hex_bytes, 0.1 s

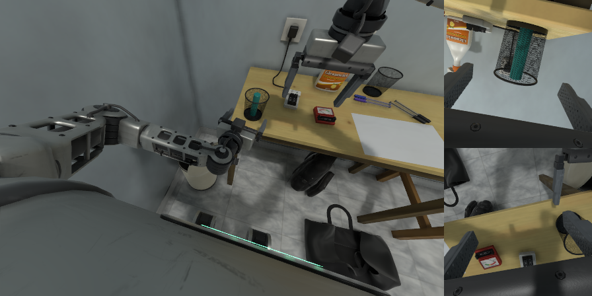R 214 228 298, 0 100 0, -96 0 29, 110. L 86 366 364, 45 16 88, -89 0 45, 110. Camera 1162, 0 84 55, 100 0 0

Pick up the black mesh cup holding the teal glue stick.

8008008008008008000008257F189C7CB7DC7ED000
